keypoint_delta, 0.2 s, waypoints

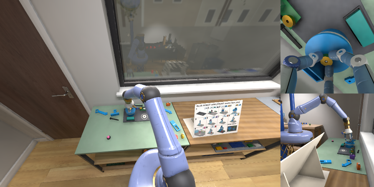R -100 741 602, 1 97 24, -91 11 -41, 19, tips 0 -18 146, 15 3 145, -14 13 146. Base. Camera 1623, 0 66 75, 100 0 0

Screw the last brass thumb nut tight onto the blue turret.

R505501501492499507490500492t500500500i501501500m499501500 B500500500
